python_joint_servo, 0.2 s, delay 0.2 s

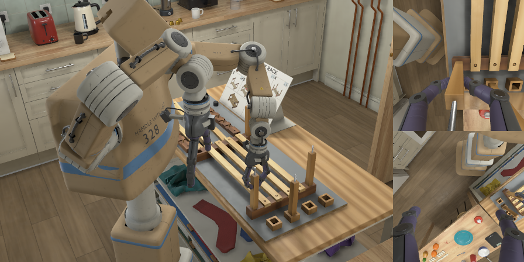R joints 145 28 -100 117 -83 50 88, 283 -201 526, 0 0 -100, 0 100 0, 126, tips 0 -74 146, 0 74 147. L joints 87 24 -116 98 -62 -4 28, 353 200 158, -3 -3 -100, 70 71 -5, 15, tips 0 14 145, 0 -18 146. Torso joints 750. Base. Camera 555 -1031 1161, -27 81 -53, 96 29 -5
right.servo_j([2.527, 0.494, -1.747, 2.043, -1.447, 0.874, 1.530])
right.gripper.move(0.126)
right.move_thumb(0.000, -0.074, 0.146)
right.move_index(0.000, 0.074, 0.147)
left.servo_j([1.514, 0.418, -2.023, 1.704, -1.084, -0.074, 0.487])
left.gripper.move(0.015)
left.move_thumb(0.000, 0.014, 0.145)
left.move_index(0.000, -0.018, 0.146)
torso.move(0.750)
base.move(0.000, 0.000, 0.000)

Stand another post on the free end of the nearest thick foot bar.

right.servo_j([2.528, 0.494, -1.746, 2.043, -1.448, 0.875, 1.530])
left.servo_j([1.514, 0.418, -2.022, 1.706, -1.086, -0.074, 0.489])
left.gripper.move(0.013)
left.move_thumb(0.000, 0.016, 0.145)
left.move_index(0.000, -0.019, 0.147)
